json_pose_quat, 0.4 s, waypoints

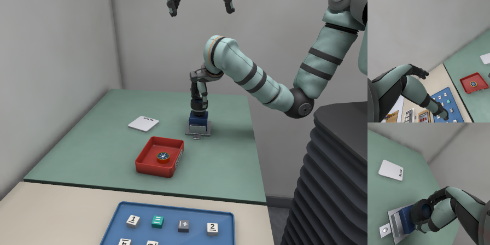R 411 -326 98, -1 0 -100, 24 -97 0, 47, tips 12 8 105, 18 69 106, 3 67 106. L 462 -71 397, 0 0 -100, -100 0 0, 81, tips 13 10 103, 18 -89 104, 3 -90 105. Base. Camera 558 409 448, -11 -86 -49, -99 13 0
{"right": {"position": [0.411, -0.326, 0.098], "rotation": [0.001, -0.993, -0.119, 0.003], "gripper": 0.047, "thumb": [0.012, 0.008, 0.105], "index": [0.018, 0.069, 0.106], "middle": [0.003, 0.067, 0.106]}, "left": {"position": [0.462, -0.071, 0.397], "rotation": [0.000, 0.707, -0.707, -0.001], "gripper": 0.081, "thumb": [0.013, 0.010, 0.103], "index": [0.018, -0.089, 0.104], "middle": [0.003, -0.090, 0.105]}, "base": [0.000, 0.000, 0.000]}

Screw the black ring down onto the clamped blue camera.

{"right": {"position": [0.413, -0.324, 0.098], "rotation": [0.000, -0.952, -0.307, 0.004], "gripper": 0.056, "thumb": [0.012, 0.003, 0.105], "index": [0.018, 0.074, 0.106], "middle": [0.002, 0.072, 0.105]}, "left": {"position": [0.463, -0.070, 0.397], "rotation": [0.001, 0.707, -0.707, -0.002]}}
